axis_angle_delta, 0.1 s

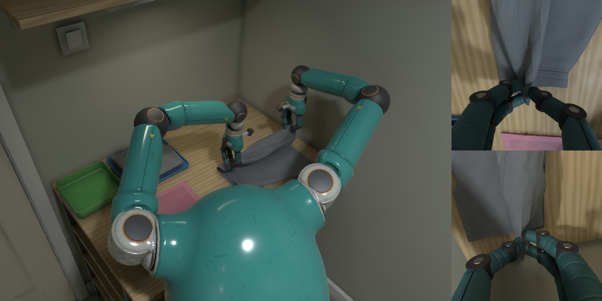R 536 -429 909, 2 0 -100, 98 20 2, 0, tips 0 -10 145, 12 3 146, -12 4 146. L 460 -154 870, 3 1 -100, -98 -21 -3, 1, tips 0 9 145, 12 -9 147, -12 -8 147. Base. Camera -436 239 1820, 68 -28 -67, -35 -94 4

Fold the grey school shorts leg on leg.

right position: -1.1 -0.3 -0.2; rotation: 0.33 -0.94 0.14 3.7; gripper: 0.0; thumb: 0.0 2.3 -1.3; index: 0.0 -1.8 -1.0; middle: 0.0 -1.9 -1.0
left position: -0.2 -0.1 -0.1; rotation: 0.33 -0.94 0.14 3.7; gripper: 0.0; thumb: 0.0 -2.5 -1.4; index: 0.0 2.0 -1.0; middle: 0.0 2.0 -1.0
base: 0.0 0.0 0.0
